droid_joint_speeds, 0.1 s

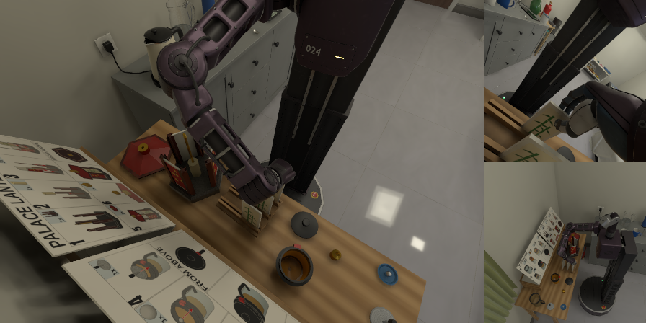R joints 79 16 -118 85 129 -72 -115, 332 -3 153, -14 3 -99, -97 19 15, 13, tips 13 26 103, 20 51 105, 5 52 105, -8 33 55, -18 33 50. Torso joints 831. Base. Camera 654 51 732, -48 -24 -84, -46 89 1

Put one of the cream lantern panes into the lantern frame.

[0.00, 0.00, 0.00, 0.00, 0.00, 0.00, 0.00, 0.89, 0.000, 0.012, -0.002, 0.000, 0.000, 0.000, 0.000, 0.000, 0.000, 0.000, 0.000, 0.000, 0.009, 0.009, -0.003, 0.000, 0.000, 0.000, 0.00]
